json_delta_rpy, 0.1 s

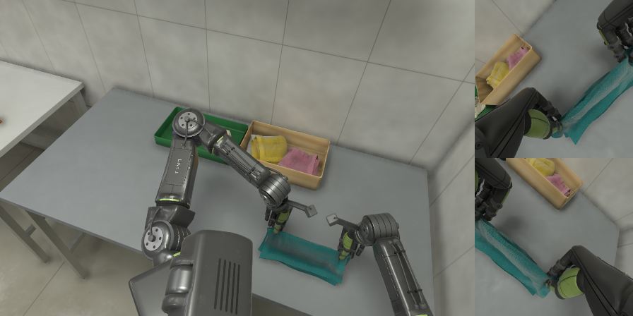R 486 23 106, -27 -19 -94, 65 68 -33, 0, tips 16 35 125, 21 50 126, 5 50 125, -12 47 122, -28 49 109. L 367 182 106, -27 -20 -94, -83 -44 33, 1, tips 15 -35 126, 22 -52 126, 1 -50 126, -12 -47 122, -28 -49 110. Base. Camera -8 -174 972, 35 57 -74, 87 -49 3

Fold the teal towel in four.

{"right": {"position": {"x": 5.6, "y": 4.3, "z": -6.7}, "rotation": {"roll": -0.4, "pitch": 0.4, "yaw": 0.0}}, "left": {"position": {"x": 5.7, "y": 4.2, "z": -7.1}, "rotation": {"roll": -0.5, "pitch": 0.6, "yaw": 0.0}, "grip": 0.00}}
